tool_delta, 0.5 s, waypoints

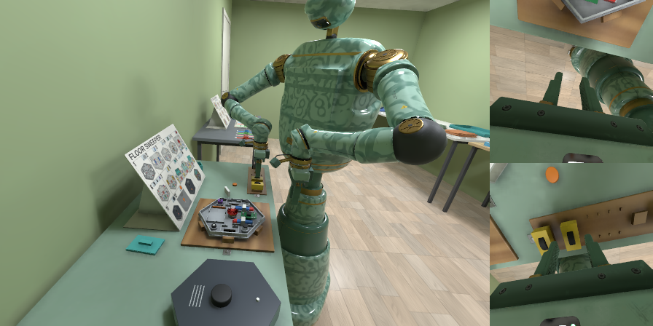R 88 439 957, 0 100 0, 3 0 100, 46. L 192 390 658, 0 100 0, 4 0 100, 32. Base. Camera 512, 2 38 92, 100 -6 0

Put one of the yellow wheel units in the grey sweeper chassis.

R500500527499501502500 B500500500
